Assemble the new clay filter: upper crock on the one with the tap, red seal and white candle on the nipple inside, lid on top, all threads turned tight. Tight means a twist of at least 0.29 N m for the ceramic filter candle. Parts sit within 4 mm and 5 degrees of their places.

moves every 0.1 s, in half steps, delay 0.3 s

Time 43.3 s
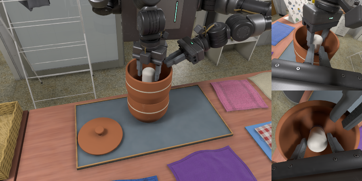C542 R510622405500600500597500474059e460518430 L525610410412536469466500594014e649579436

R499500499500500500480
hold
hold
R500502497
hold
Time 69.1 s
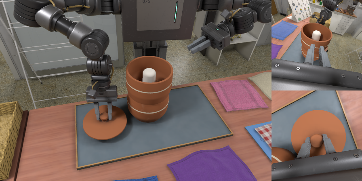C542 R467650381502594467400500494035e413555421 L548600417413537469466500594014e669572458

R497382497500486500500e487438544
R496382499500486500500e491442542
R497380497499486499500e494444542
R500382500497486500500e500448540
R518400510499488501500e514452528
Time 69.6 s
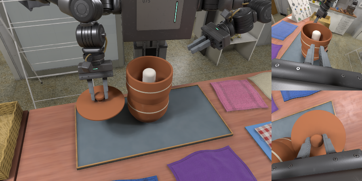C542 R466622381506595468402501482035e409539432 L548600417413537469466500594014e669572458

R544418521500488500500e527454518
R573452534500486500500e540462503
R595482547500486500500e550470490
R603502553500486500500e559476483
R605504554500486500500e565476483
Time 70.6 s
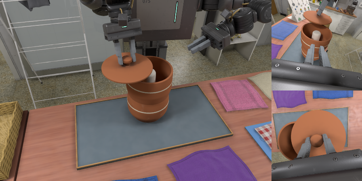C542 R496597396513594470409500459035e430522433 L548600417413537469466500594014e669572458

R524516513500496497500e518504490
R503514503
hold
R499498501500500500500
hold
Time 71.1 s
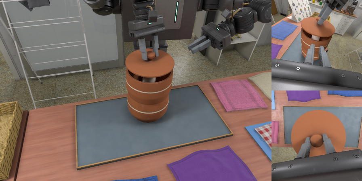C542 R511600403516594471412501453035e440521431 L548600417413537469466500594014e669572458

hold
hold
R499506501
R497514503497500500500
R499518501
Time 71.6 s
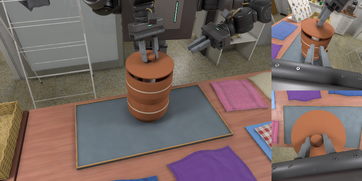C542 R511601403516594471412501453035e440521431 L548600417413537469466500594014e669572458

R501518501
R501518501
R499516501
hold
R499502501
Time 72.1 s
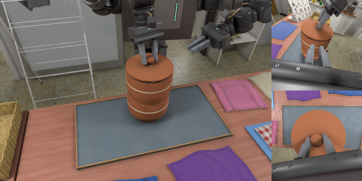C542 R511605403516594470412500453035e441523428 L548600417413537469466500594014e669572458

hold
hold
R500498500
hold
hold
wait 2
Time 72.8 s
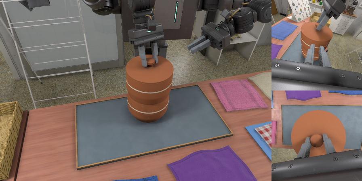C542 R511606403516594470412500453035e441523428 L548600417413537469466500594014e669572458

hold
hold
hold
R499498501500500500518
R500500500
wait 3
R499496501
R497490506
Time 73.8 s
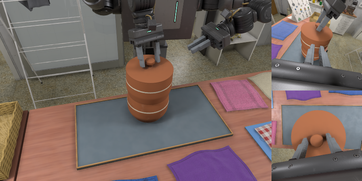C542 R511606403516594470412500453053e441524428 L548600417413537469466500594014e669572458

R494472511
R490452518
R482438532
R472436551
R466448562
R465464564
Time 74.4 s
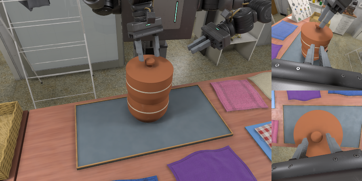C542 R509598407516594470412500453053e438519433 L548600417413537469466500594014e669572458

R472480551501500501500e470480538
R482490535
R491496520
hold
R499500501
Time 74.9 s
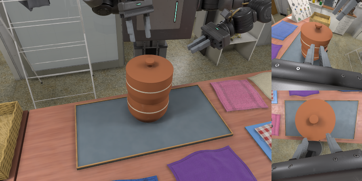C542 R502590420516594470412500453053e429513443 L548600418413537469466500594014e669572458

hold
hold
hold
hold
hold
hold
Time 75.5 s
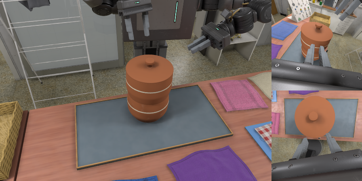C542 R501589421516594470412500453053e429513444 L548600417413537469466500594014e669572458

hold
hold
hold
hold
hold
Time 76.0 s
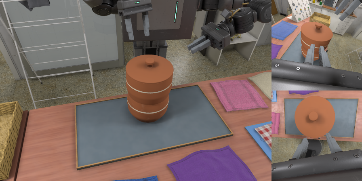C542 R501589421516594470412500453053e429513444 L548600417413537469466500594014e669572458

hold
hold
hold
hold
hold
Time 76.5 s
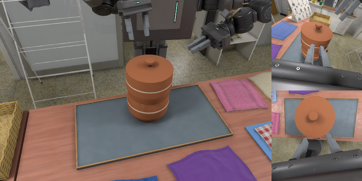C542 R501589421516594470412500453053e429513444 L548600417413537469466500594014e669572458

done
